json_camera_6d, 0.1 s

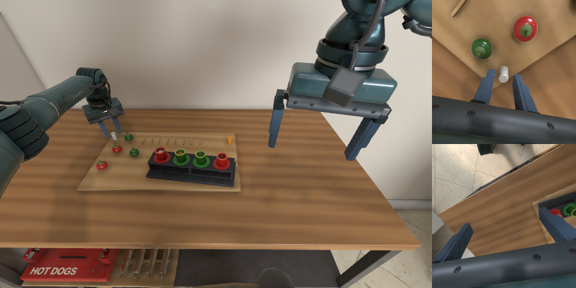R 154 2 321, 0 76 65, -97 -16 19, 110. L -382 -45 728, -7 70 71, -81 38 -46, 31. Base. Camera 482, 0 -76 -65
{"right": {"position": [0.154, 0.002, 0.321], "rotation": [-0.253, 0.625, -0.739, -0.967, -0.164, 0.193], "gripper": 0.110}, "left": {"position": [-0.382, -0.045, 0.728], "rotation": [0.587, 0.602, -0.541, -0.806, 0.376, -0.456], "gripper": 0.031}, "base": [0.000, 0.000, 0.000]}

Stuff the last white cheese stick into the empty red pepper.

{"right": {"position": [0.154, 0.002, 0.321], "rotation": [-0.253, 0.625, -0.739, -0.967, -0.164, 0.193], "gripper": 0.110}, "left": {"position": [-0.382, -0.045, 0.728], "rotation": [0.587, 0.602, -0.541, -0.806, 0.376, -0.457], "gripper": 0.014}, "base": [0.000, 0.000, 0.000]}
